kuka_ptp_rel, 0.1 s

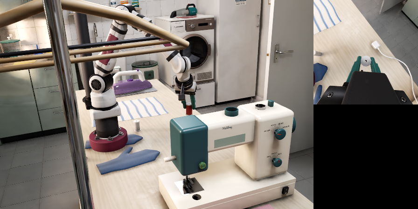R joints 38 22 116 24 59 -133, 348 -115 1060, 29 41 -87, 79 -62 -2, 28. Camera -126 -1206 1527, 27 89 -36, 95 -31 -6

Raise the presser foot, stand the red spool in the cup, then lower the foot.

PTP_REL {A1 2.53, A2 -1.20, A3 -1.39, A4 -1.22, A5 1.28, A6 2.94}
GRIP(0.5)
